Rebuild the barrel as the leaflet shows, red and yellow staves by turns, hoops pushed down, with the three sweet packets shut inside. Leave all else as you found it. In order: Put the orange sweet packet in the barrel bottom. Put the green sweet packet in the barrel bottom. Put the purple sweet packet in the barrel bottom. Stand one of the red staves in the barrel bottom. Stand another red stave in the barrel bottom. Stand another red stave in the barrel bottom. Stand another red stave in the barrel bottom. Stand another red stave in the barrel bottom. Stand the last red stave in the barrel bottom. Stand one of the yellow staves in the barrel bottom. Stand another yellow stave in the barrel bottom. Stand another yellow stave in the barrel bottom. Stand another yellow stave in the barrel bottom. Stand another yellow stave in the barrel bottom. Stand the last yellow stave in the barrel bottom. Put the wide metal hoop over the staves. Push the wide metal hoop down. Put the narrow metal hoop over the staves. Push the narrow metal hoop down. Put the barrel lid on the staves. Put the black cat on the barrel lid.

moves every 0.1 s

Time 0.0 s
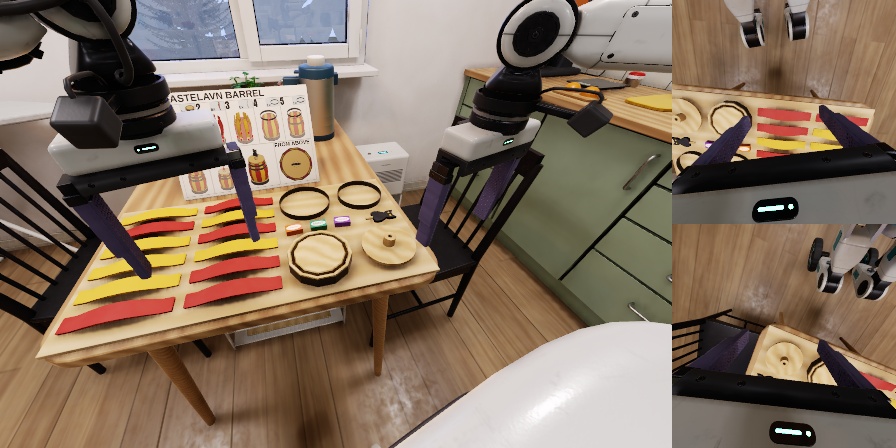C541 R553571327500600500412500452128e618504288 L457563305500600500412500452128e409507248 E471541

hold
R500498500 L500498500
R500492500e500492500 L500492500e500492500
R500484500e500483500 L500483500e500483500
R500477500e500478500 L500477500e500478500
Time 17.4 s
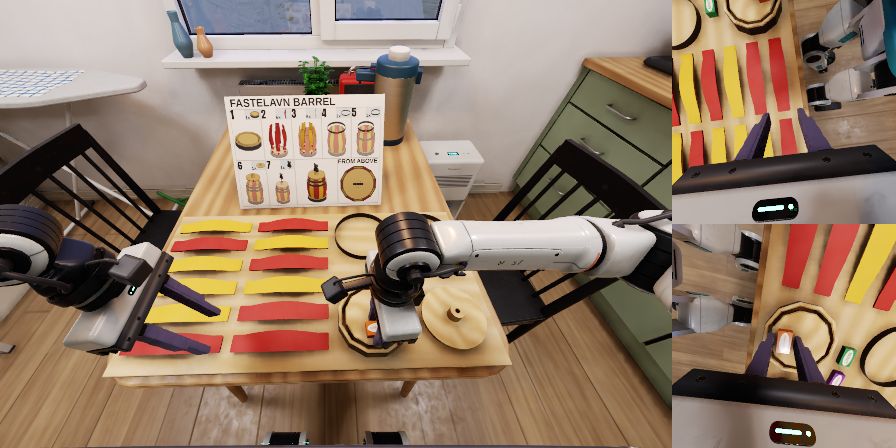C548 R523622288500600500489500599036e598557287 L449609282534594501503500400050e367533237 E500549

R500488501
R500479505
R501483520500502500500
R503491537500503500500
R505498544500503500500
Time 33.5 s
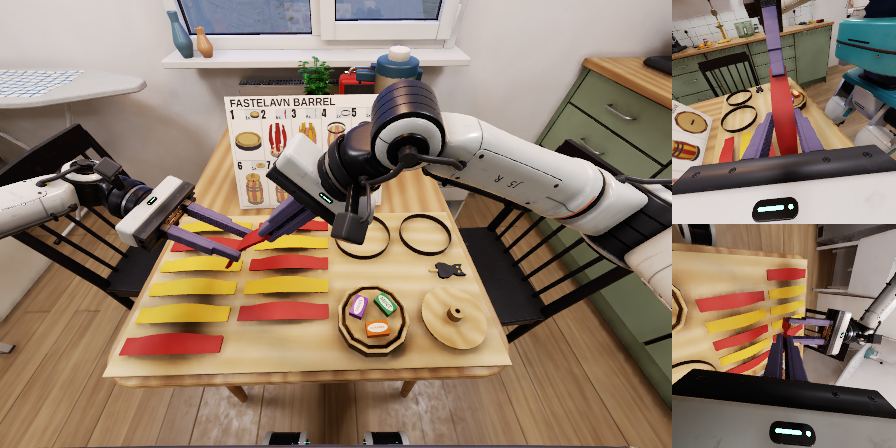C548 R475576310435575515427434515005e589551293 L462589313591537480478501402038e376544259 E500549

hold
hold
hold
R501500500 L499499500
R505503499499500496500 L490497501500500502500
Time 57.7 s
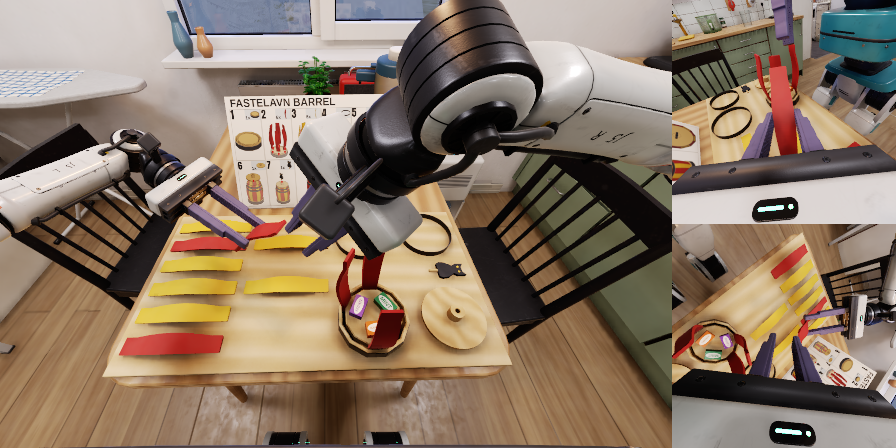C548 R490569302454585527439448560030e593528294 L465591320581541459455499410038e391550276 E500549

R482503514511488505500 L497493489498504494500
R481503513512488505500 L499496495499502497500
R483503511511490505500
R487502509508492504500 L500501500
R492501506505495503500
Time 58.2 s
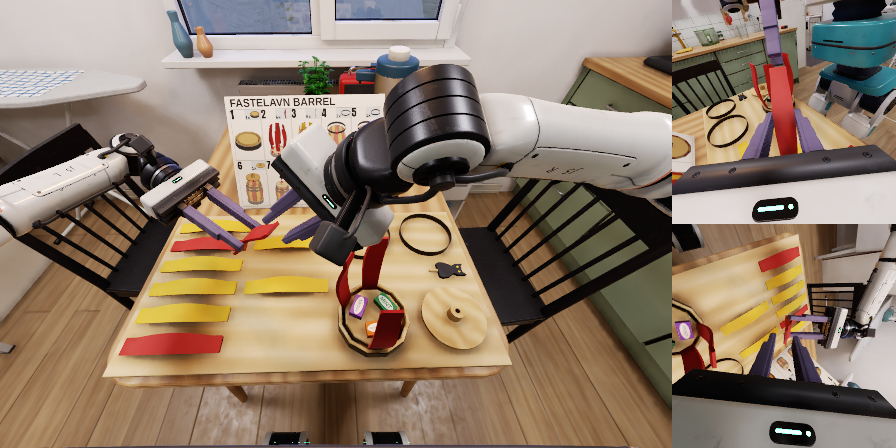C548 R481570309442575531434434536030e593534294 L464589317582537456453500412038e391551275 E500549

R496501502
R499500500
hold
hold
R495506502
R491511504
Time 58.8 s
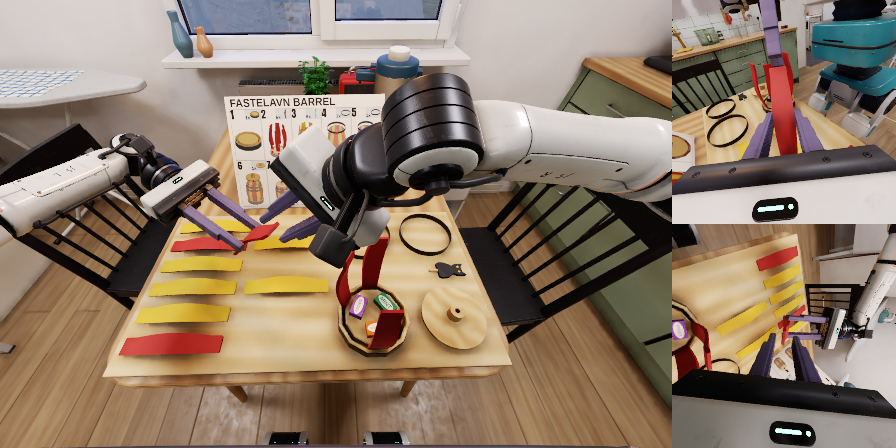C548 R479572309441574532435433535030e592535294 L464589318582537456453500412038e391551275 E500549

R490513505500500499500
R491511504
R494507502
hold
hold
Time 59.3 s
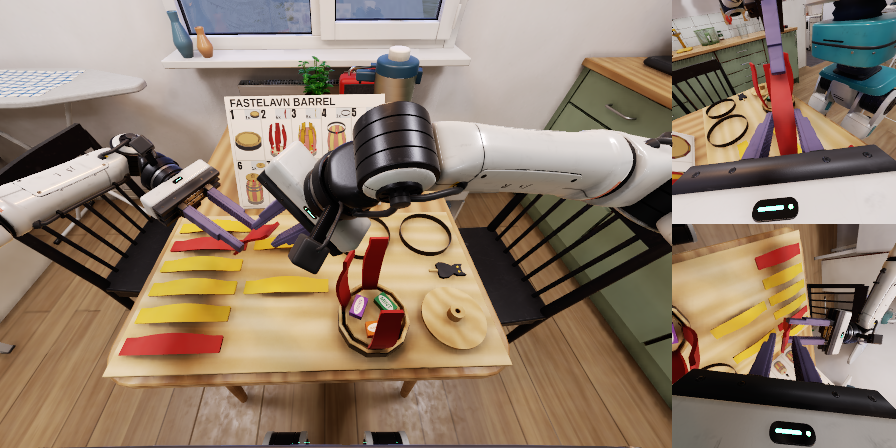C548 R475576311442575532434434535030e589537295 L464589318582537456453500412038e391551275 E500549

R501500500500500500470
hold
R500500500
hold
hold
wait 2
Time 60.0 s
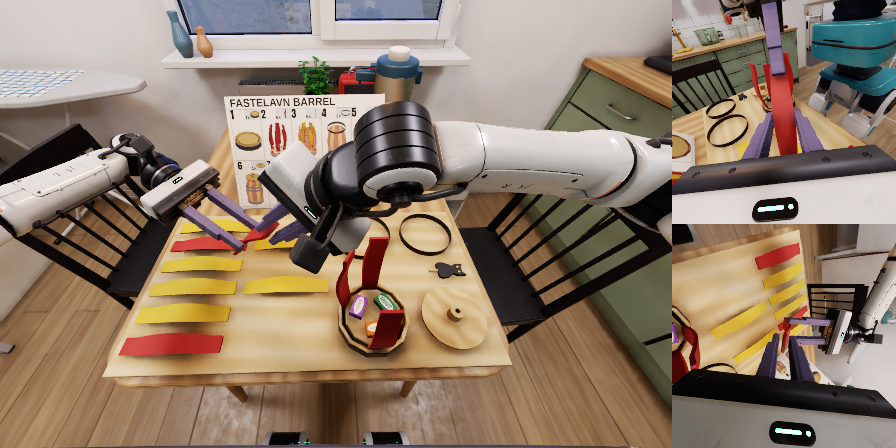C548 R476576311442575532434434535007e589538295 L464589318582537456453500412038e391551275 E500549

hold
hold
hold
L500500500500499500520
hold
hold
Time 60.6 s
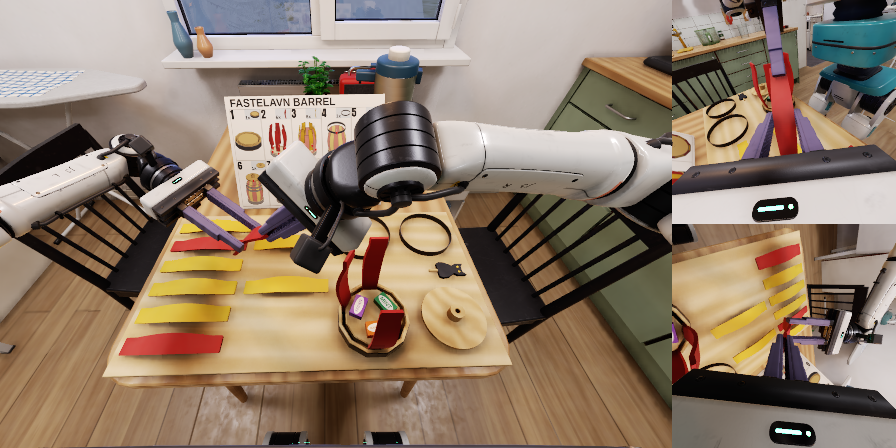C548 R476576311442575531434434535005e589538295 L464589317582537457453500412043e391551275 E500549

hold
hold
hold
L498499501500500501493
R505502497498499496500 L487498503501499502500
R510505496495500492500 L476498502501498504500
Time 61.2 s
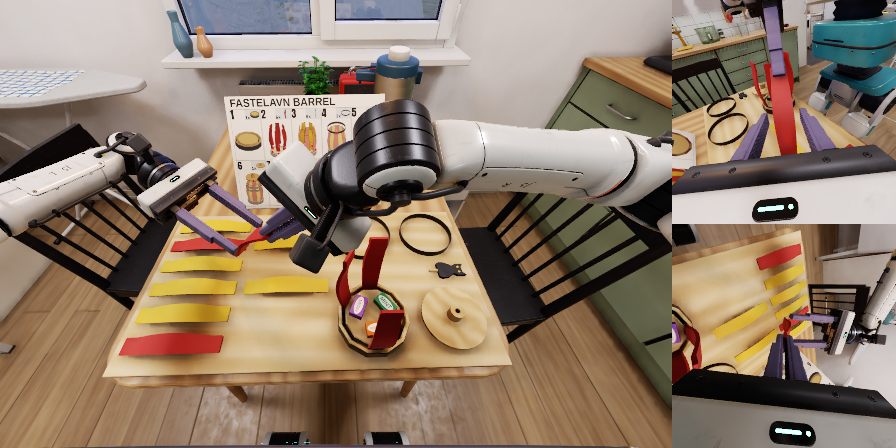C548 R476577310444577530432436536005e588537295 L462589318582539457454500411057e390551274 E500549

R514505502493505490500 L473506492502495509500e478487480
R519503509493510490500 L476515481503492514500
R520500513494513491500 L478519476504491515500
R521499515495515493500 L478520475504491515500
R521499516495516493500 L478520475503491516500
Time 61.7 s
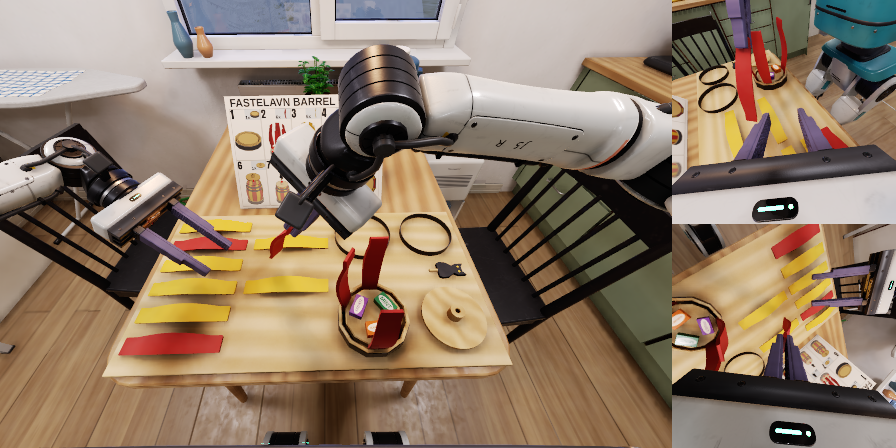C548 R486578315463588529432453556005e586530296 L448597309575560472468496405051e375543257 E500549

R522498515495517494500 L478520475503491516500
R522498511494516494500 L477520475504491515500
R522498510494516494500 L477519475504491515500
R522498508493516495500 L477519475503491516500
R522499506493516496500 L476519475503491516500
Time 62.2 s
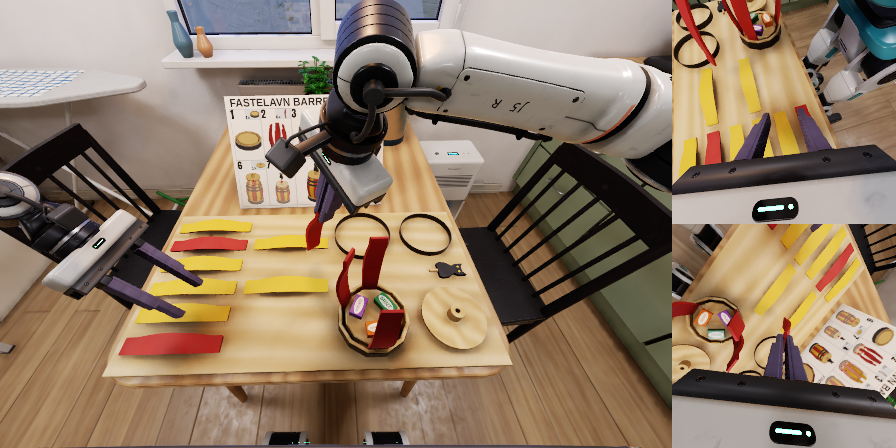C548 R499577322482595526449468580005e585526296 L436608294557582489487496401051e367537235 E500549

R522498504493516496500e501492499 L476519475503491515500
R522498502493516496500e503491498 L477518475503491515500
R521498500493516497500 L481515480503493512500
R521498498492516497500 L486510485502495509500
R520497497492516497500 L492505492
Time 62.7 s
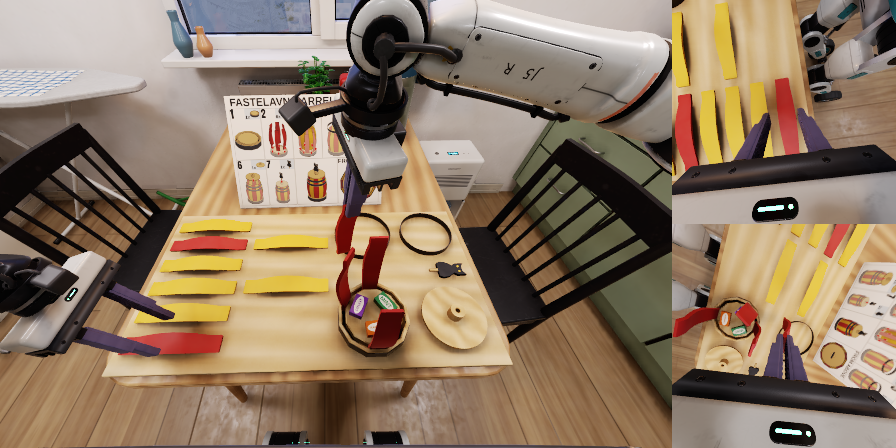C548 R511575322495599516475484595005e586522296 L424616283535593501503500400051e366532218 E500549

R519498496493516498500 L498502497500499502500
R518498495493516499500
R518498493493517500500 L500500500
R517498493494517500500
R516499494495517499500
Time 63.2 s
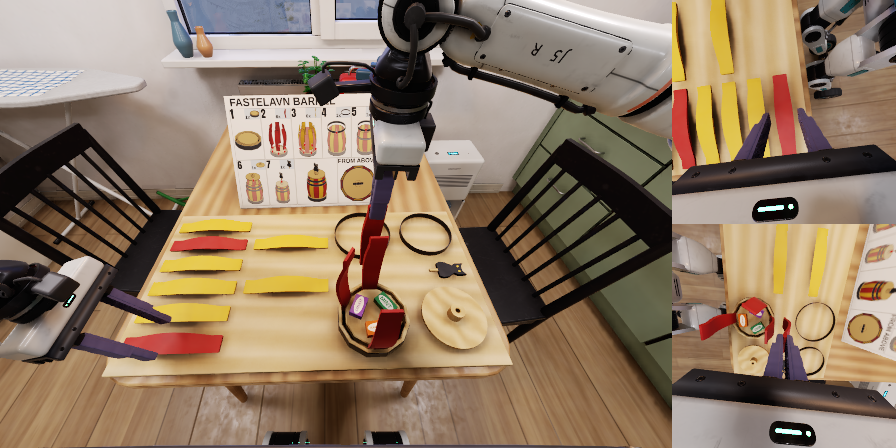C548 R521574319499600503507497600005e591522294 L424616282534594502504500400051e366532218 E500549

R516499495496518499500
R516499496498518500500
R515500496500517500500
R514500495500517500500
R514500494500518500500
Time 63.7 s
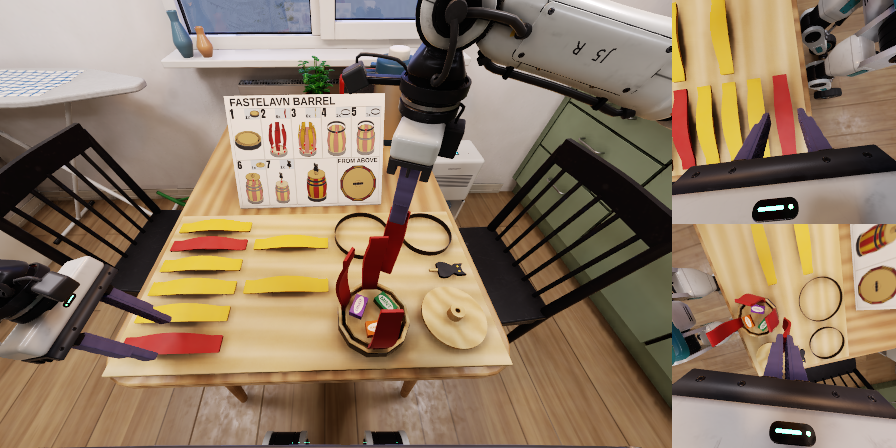C548 R529574317500600500540500592005e598522291 L424616282534594502504500400051e366532218 E500549

R514500493500518500500
R514500492500518500500
R513500492500518500500
R512500491499518500500
R511500489499518499500
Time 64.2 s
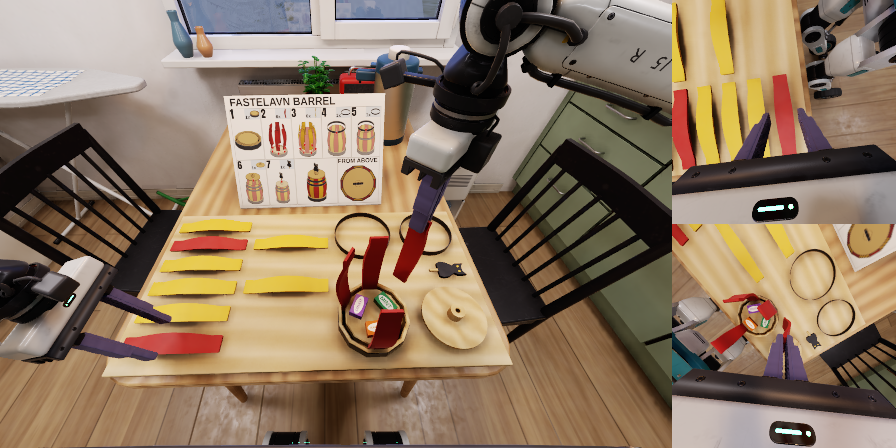C548 R537574312500600500570500572005e606522286 L424616282534594502504500400051e366532218 E500549

R508500488500517499500
R505501487500515500500
R496504486500510500500
R487505486499505500500
R488505491499502500500
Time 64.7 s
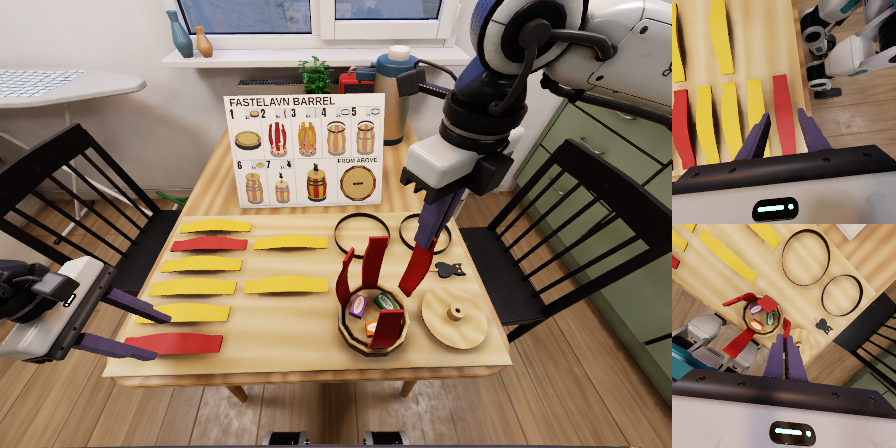C548 R537575305500600500584500554005e607522285 L424616282534594502504500400051e366532218 E500549

R494504496
hold
hold
hold
hold
R498503499501501500500 L500511500
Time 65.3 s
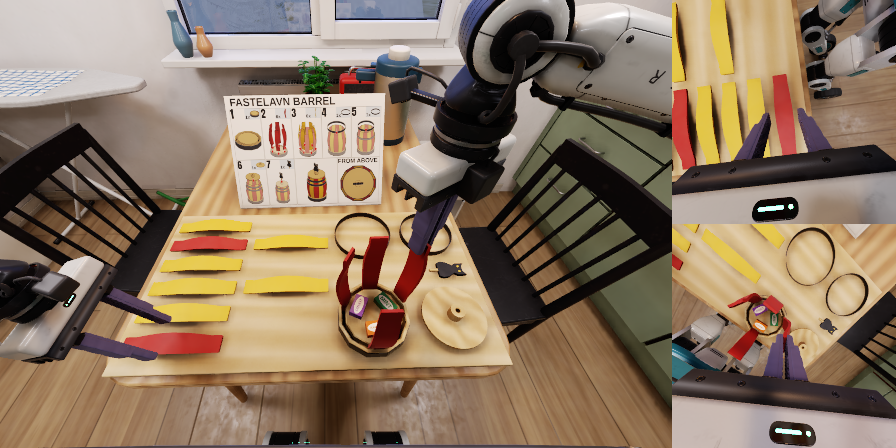C548 R535577304500600500585500553005e607523286 L424617282534594502504501400051e366532218 E500549

R496505498 L499522500499501500500
R497505498 L499525500
R499505499 L499522500
R500508500 L499512500
R500510500 L500503500
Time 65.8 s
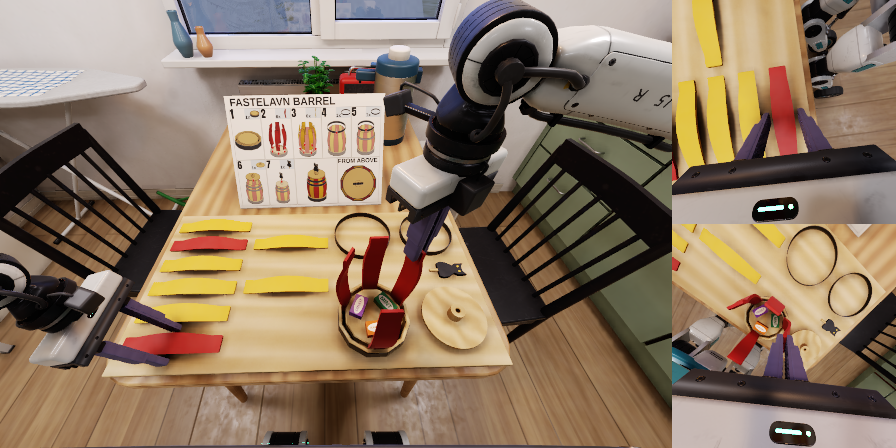C548 R534580303500600500585500552005e606524286 L423627282534594501503500400051e366534222 E500549

R500513500
R500514500 L500500500500500499500
R500509500
L500500500500500500500
L500500500
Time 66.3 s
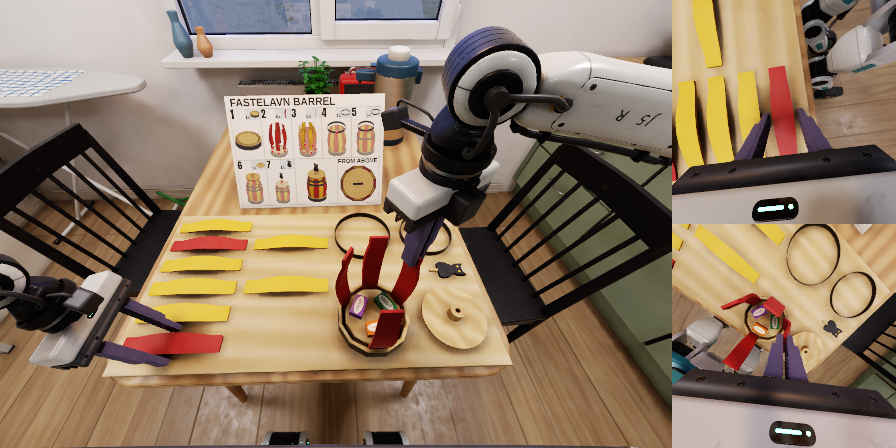C548 R534584303500600500585500552005e607526287 L424627282535594501503500400051e366534222 E500549

hold
R500504500500500500519 L500500500500500500460
L500500500500500500460
L500500500500500500460
hold
L500500500500500500490
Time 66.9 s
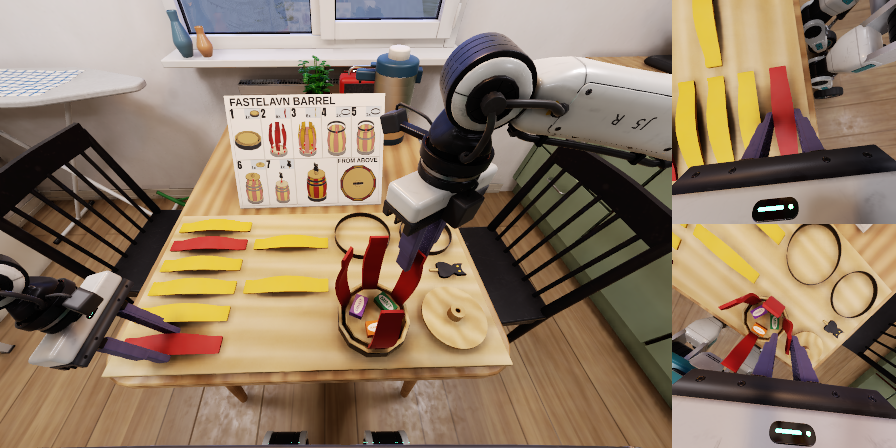C548 R534585303500600500585500552024e606527286 L424627282535594501503500400038e366534222 E500549

L500500500500500500490
R500497500 L500498501500500500490
R500485500 L500486501
R497473500500501502506 L502474501500500499500
R483475503498502507500e494488502 L511468506501498494500
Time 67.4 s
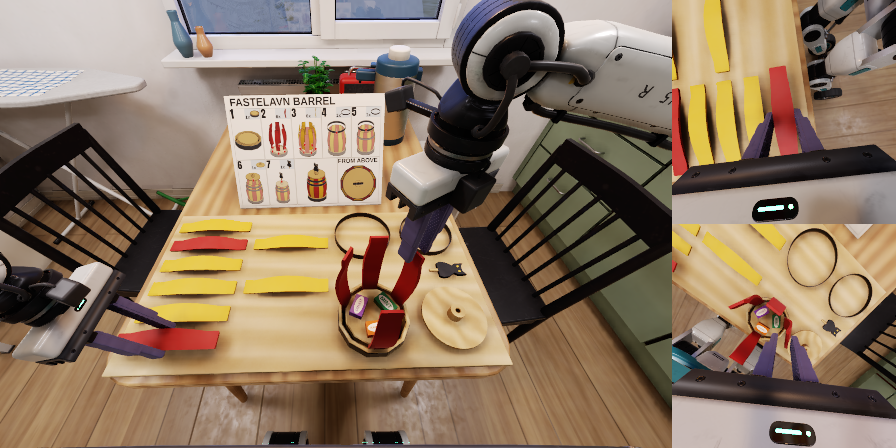C548 R532577303497600500586502552024e606524286 L425619283536593501503500400038e366533220 E500549

R467482507495504511500 L521468514502496488500
R459490509493505514500 L526474518502496484500
R456495510493506516500 L527479519503495483500
R456498510493506516500 L528481519503495483500
R456497509493505517500 L528482519503495483500
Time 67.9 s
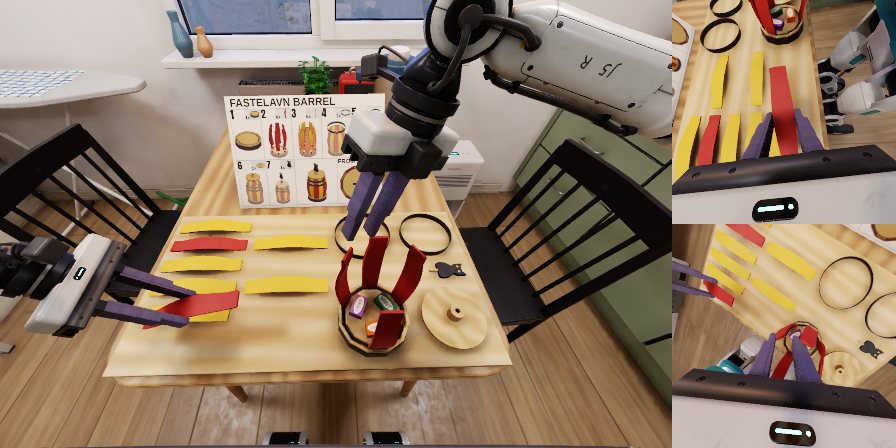C548 R509573308470595489585532541030e599527291 L439606293561578510513502401038e366533221 E500549

R456497510493506517500 L528482519503495483500
R456496510493506516500 L528481519503494483500
R456496510493506516500 L527481519503494483500
R458496510494506516500 L527481519503495483500
R465496509495505513500 L527480519503495483500
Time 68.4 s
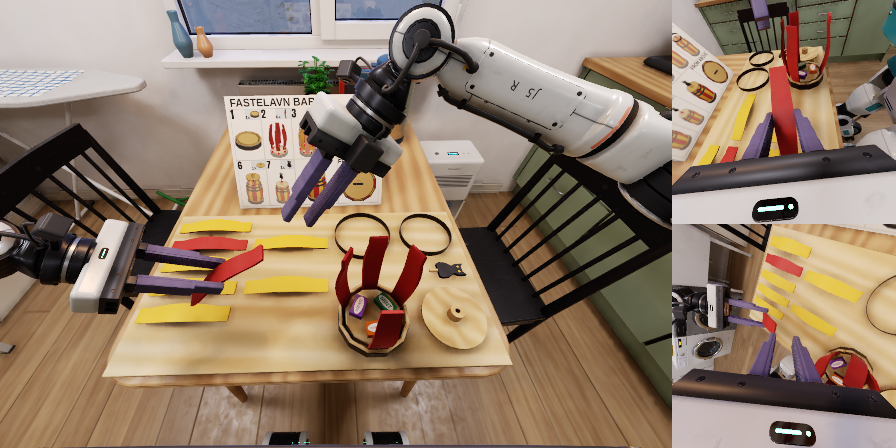C548 R485571314442579481575561525030e591536295 L455596303582554520523502403038e366535226 E500549

R474497506496503510500 L525481518503495484500
R486498503498502506500 L520484515503495487500
L515488511502496490500
L508493505501498494500
L502498502
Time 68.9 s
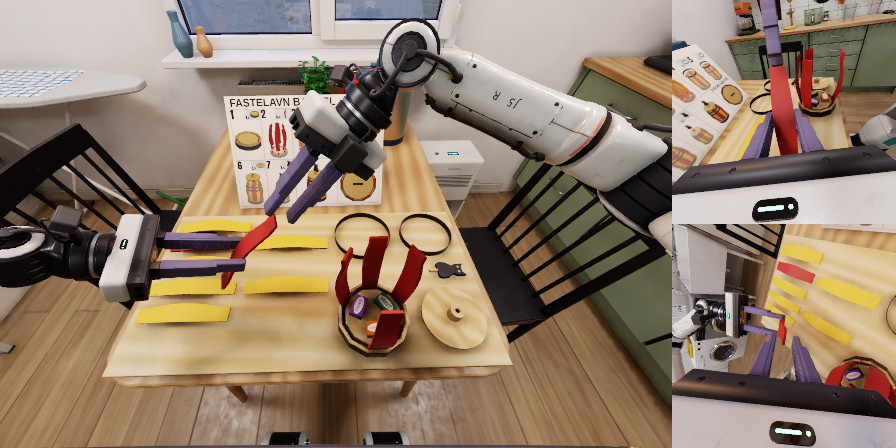C548 R480570315436574481571567522030e588539295 L463589309589537528530500405038e366537231 E500549

hold
hold
R495506499
R490512498
R489514497500499500500
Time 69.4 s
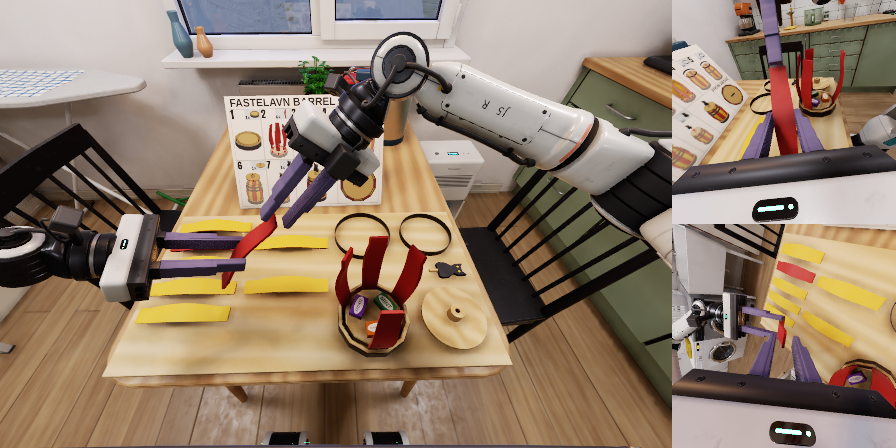C548 R478574314436574480571567522030e587540296 L463589309589537528530500405038e366538231 E500549

R490511497
R494506499
hold
hold
R500500500500500500470
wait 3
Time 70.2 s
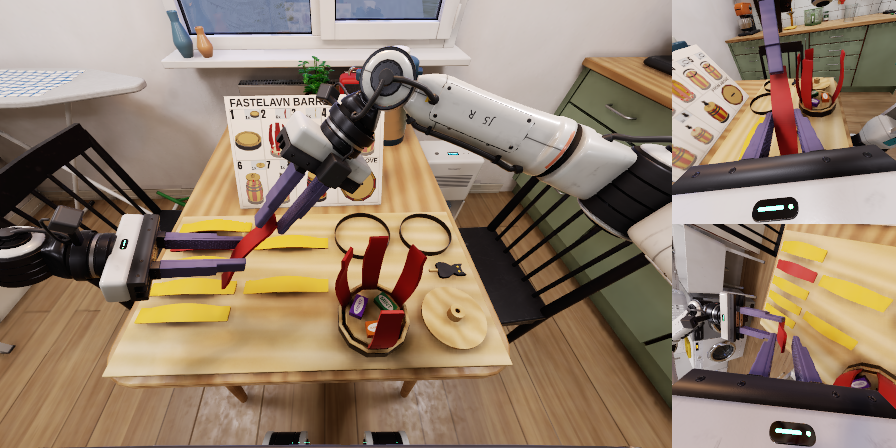C548 R475576314436574480571567522020e585542296 L463589309589537528530500405038e366538231 E500549

hold
hold
L500500500500501500520
hold
hold
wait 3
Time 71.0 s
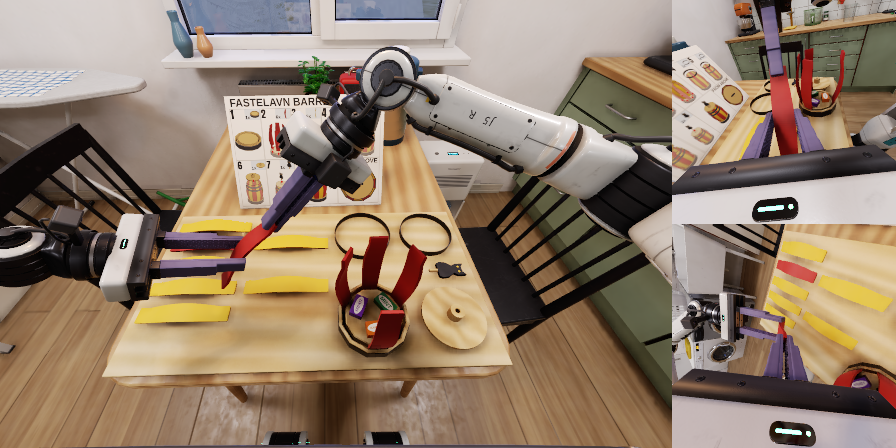C548 R475576314436574480571567522005e585542296 L463589310589537528530500405038e366538231 E500549

hold
hold
hold
hold
R501501500500500499500 L498499500500500500492
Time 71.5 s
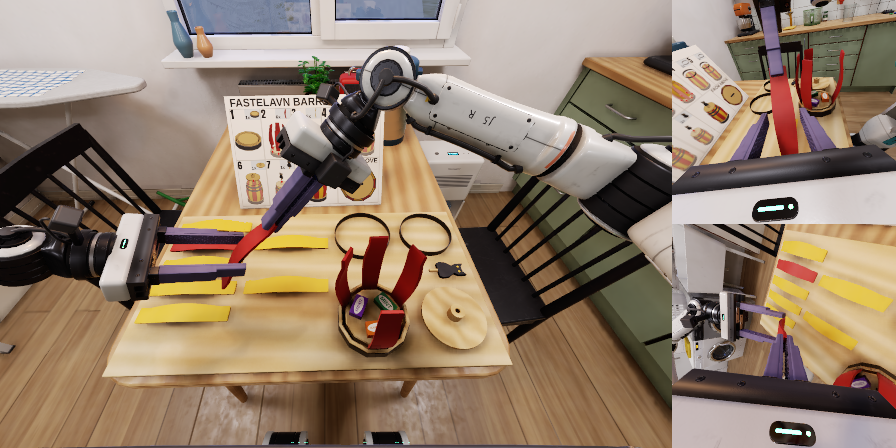C548 R475576314436574480571567522005e585542296 L463589309589537527529500404058e366538231 E500549

R505503501502500495500 L488497498500500501500
R509505501503500491500 L477497499499501504500
R511504490504499488500 L474505508498503509500
R512503478505497485500 L475515518498504513500
R512500468506494484500 L476520522498505516500e503503525
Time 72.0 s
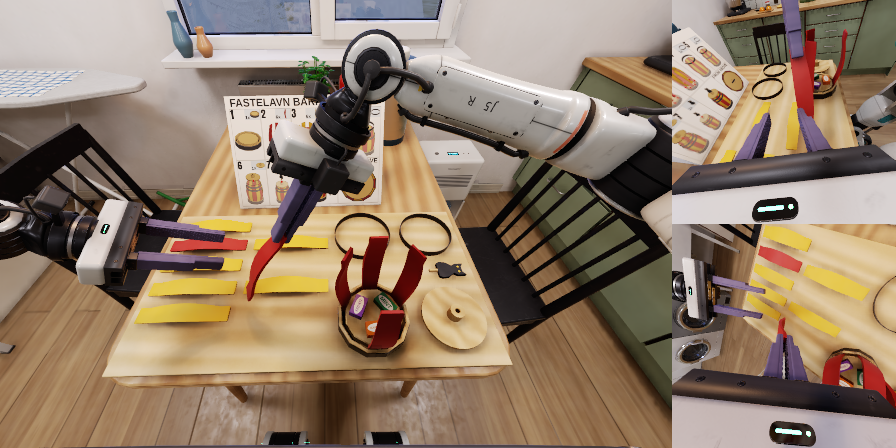C548 R481578307454588485583548529005e583535297 L450593314583551522525502403050e366537231 E500549

R513498462506493484500 L477521523497505517500e505501528
R516497462505493484500 L478521524497504516500e507502530
R521497466505493485500 L478521523497505516500
R525496471506493485500 L477520523498505517500
R529496475507493485500 L477520523498504517500
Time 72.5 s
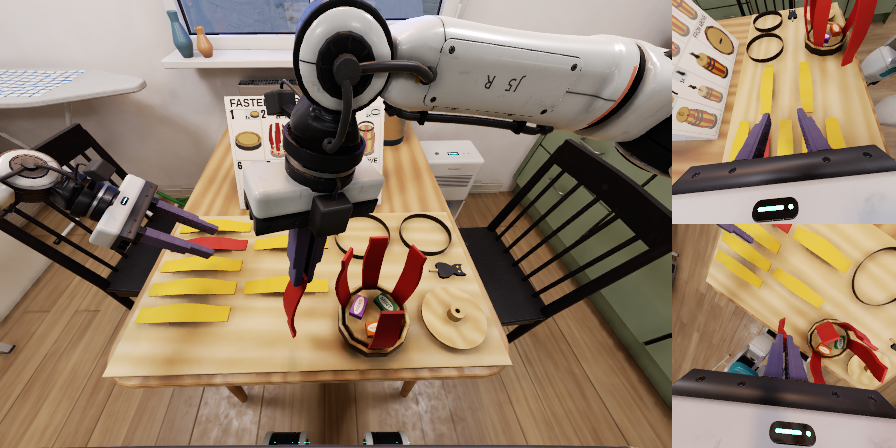C548 R492576289483598493587518545005e578521297 L438604327565575511514503401050e370538248 E500549

R531496481507493486500 L477520523498504516500
R531498488506494487500 L477520524498505516500
R529501498503496491500 L477520524498505517500
R524504506501498496500 L477519522498504516500
R515505507 L481515519498503513500
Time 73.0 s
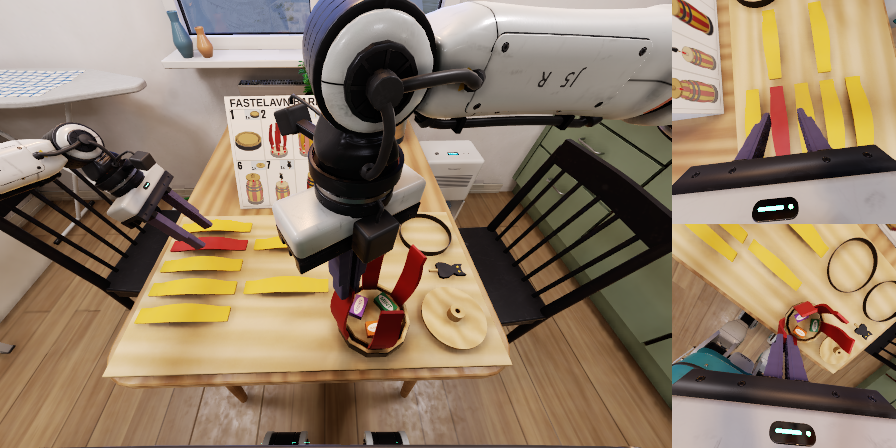C548 R507576286500600500585500553005e581515295 L425615340541591502505500400050e379539265 E500549

R506504504 L486511514499503510500
L493506507500502506500
hold
L500500500
hold
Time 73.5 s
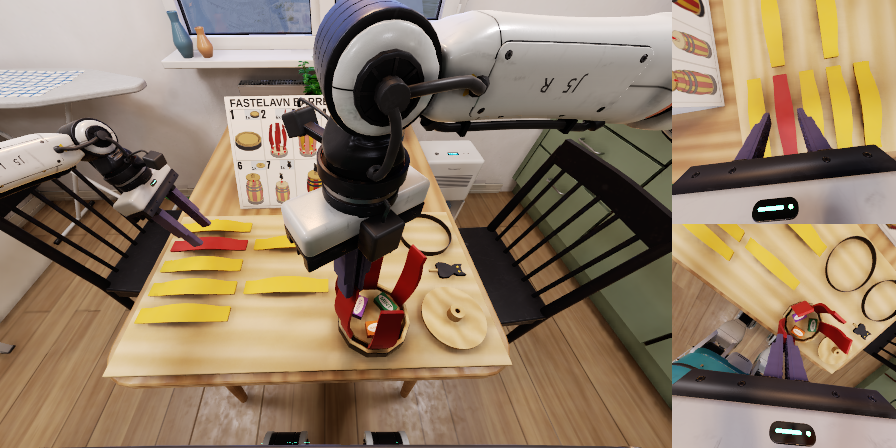C548 R508577287500600500585500553005e583516295 L422617342534594501503500400050e383539270 E500549

R500500500 L500502500
R502501501 L500511500
R503503502501500500500 L500520500
R502504502 L500524500500499500500e503506503
R501505501 L499521500
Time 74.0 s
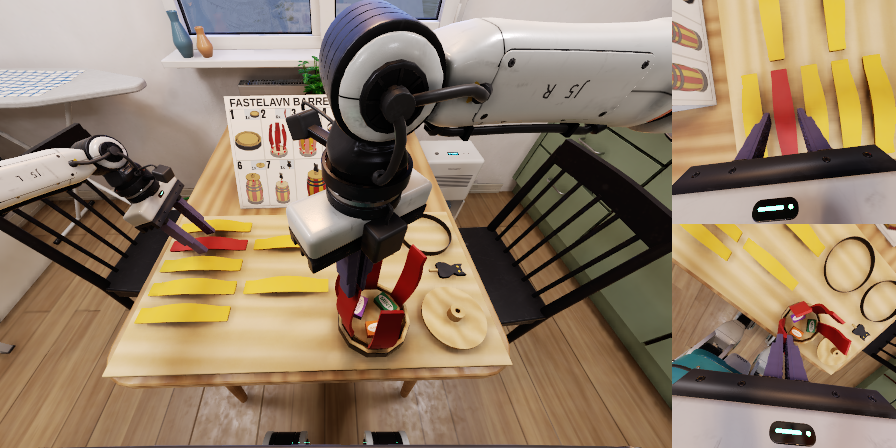C548 R509578288500600501585500553005e584516295 L422625342534594501503500400050e384541271 E500549

R500507500 L499512500
R500510500
R500513500 L500500500500500500500
R500515500e501505501
R500509500e501501500
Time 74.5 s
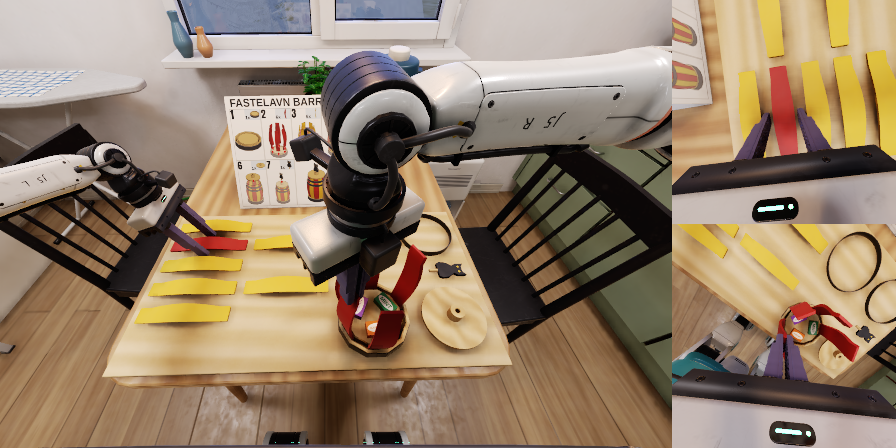C548 R509584288500600501585500553005e584519296 L422628342534594501503500400050e384542271 E500549

hold
hold
hold
R501503500500500500519 L500500500500500500460
L500500500500500500460
L500500501500500500460
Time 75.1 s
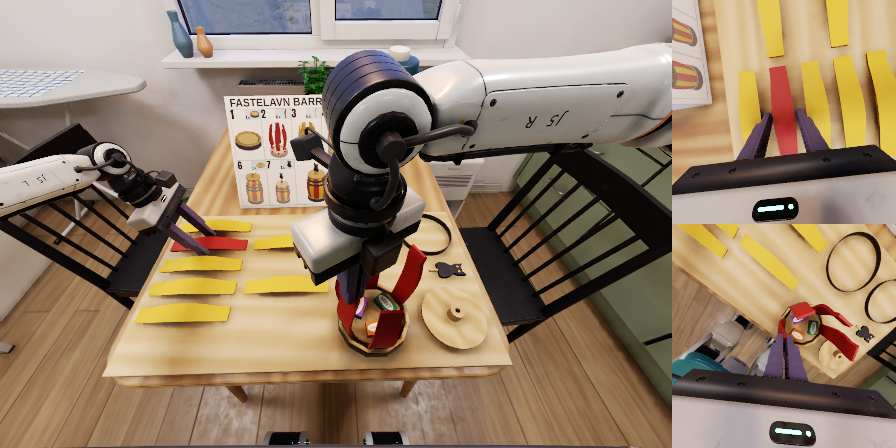C548 R509584288500600501585500553012e584519296 L422627342534594501503500400039e384542271 E500549

L500500501500500500460
L500500500500500500490
L500500500500500500490
R499497500 L500498500500500500490
R499486500 L501485500
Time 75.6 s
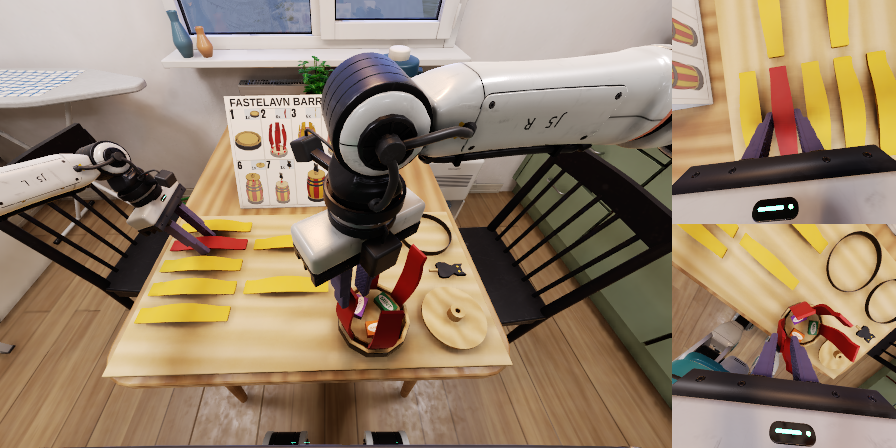C548 R509584288500600501585500553024e584519296 L422626342534594501503500400038e384542271 E500549

R498475501499500501506 L502471498500499499500
R491475509496501506500 L512466490501497493500
R483482519494502511500 L523469483503494487500
R478490523492502514500 L528475479503492485500
R477495524492501515500 L529480477503492483500
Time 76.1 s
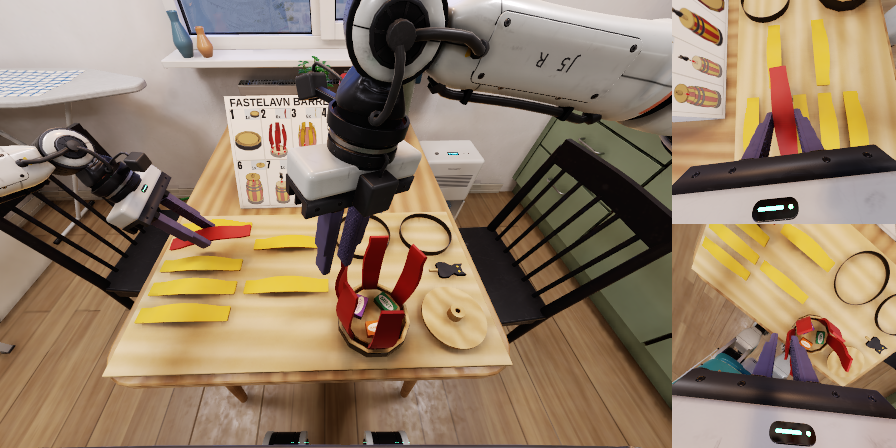C548 R501574296482598491584520550024e586520295 L432610335550586510514503401038e376538260 E500549

R477497526492502515500 L530482477504492483500
R476497526492502515500 L530482477504492483500
R476497525492502515500 L530481477504492483500
R476496525492502515500 L529481478504492483500
R476496525492502516500 L529481478504493483500
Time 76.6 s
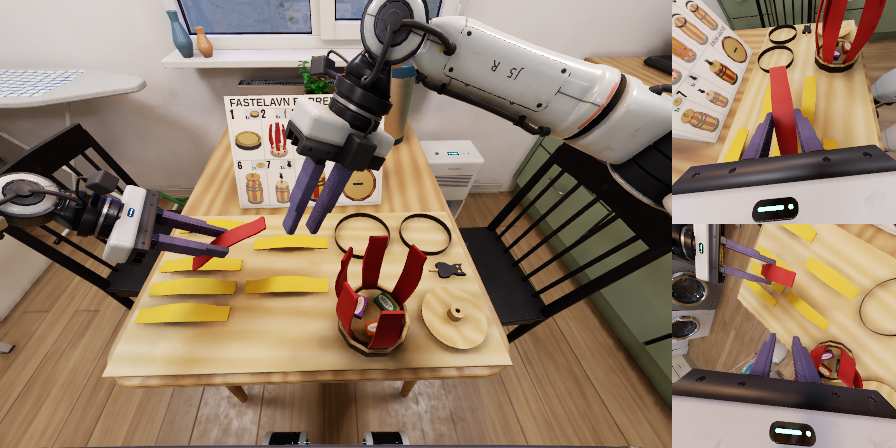C548 R488572310455586476576551541030e585531297 L448600322571565526531505405038e368538241 E500549

R477496524492502515500 L529481478504493482500
R482497520494501512500 L528481477504492482500
R486497515496501509500 L526481478504492484500
R493498508498501505500 L522484482503494487500
R498500503 L517488486502496490500
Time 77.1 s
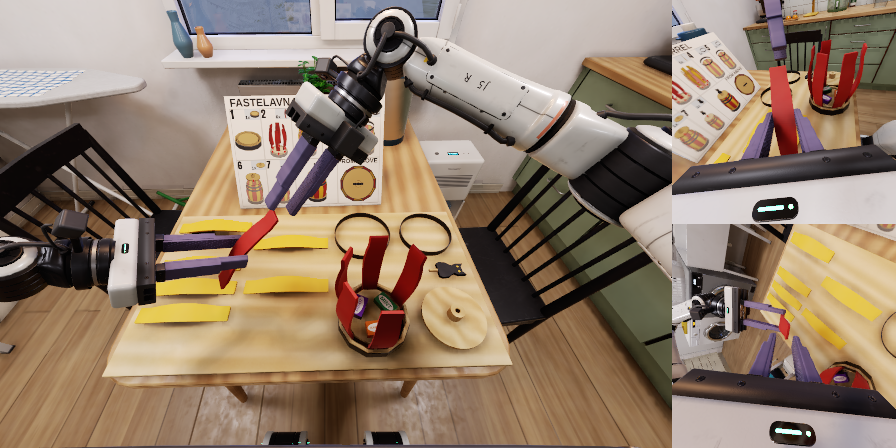C548 R480570318441574469566567534030e580538298 L462590311582541541544500410038e366536227 E500549

L509494493501498494500
L503498498501499498500
L500500500
hold
hold
